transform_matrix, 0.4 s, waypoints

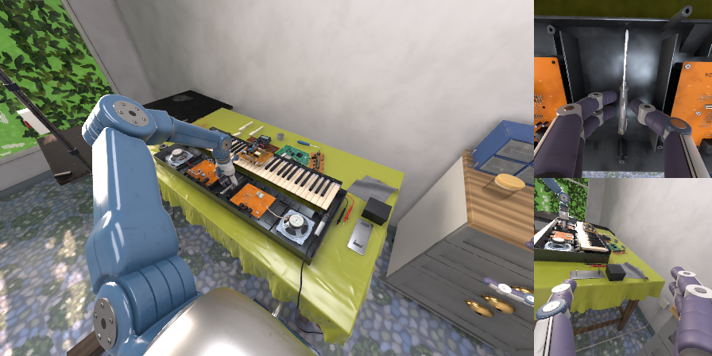R 602 -329 950, 47 87 -16, 85 -40 34, 126, tips 0 -75 146, 12 74 147, -12 74 147. L 493 523 790, 0 0 -100, -3 -100 0, 18, tips 0 18 146, 12 -17 146, -12 -16 146. Camera 143 48 1391, 57 42 -70, 58 -81 -1
right matrix: -0.229 0.850 0.474 0.602 0.296 -0.403 0.866 -0.329 0.927 0.339 -0.159 0.950; gripper: 0.126; thumb: 0.000 -0.075 0.146; index: 0.012 0.074 0.147; middle: -0.012 0.074 0.147
left matrix: 0.999 -0.032 -0.003 0.493 -0.032 -0.999 0.003 0.523 -0.003 -0.003 -1.000 0.790; gripper: 0.018; thumb: 0.000 0.018 0.146; index: 0.012 -0.017 0.146; middle: -0.012 -0.016 0.146

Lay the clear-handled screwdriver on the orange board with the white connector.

right matrix: -0.229 0.850 0.474 0.602 0.295 -0.403 0.866 -0.329 0.927 0.339 -0.159 0.950
left matrix: 0.999 -0.032 -0.002 0.493 -0.032 -0.999 0.004 0.523 -0.002 -0.004 -1.000 0.788; gripper: 0.009; thumb: 0.000 0.013 0.145; index: 0.012 -0.013 0.146; middle: -0.012 -0.012 0.146
